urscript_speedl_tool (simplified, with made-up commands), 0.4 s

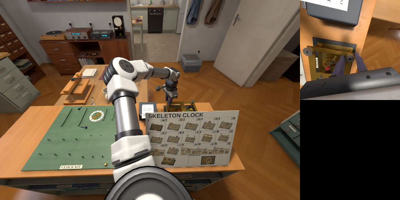R 130 584 564, 0 100 2, -42 -2 91, 31. Base. Camera 662, 0 71 70, 100 0 0

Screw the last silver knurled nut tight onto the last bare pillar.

speedl(in_tool([0.000, 0.000, 0.000, 0.00, 0.00, 0.00]), a=5)
rq_move(223)
set_base([0.000, 0.000, 0.000])
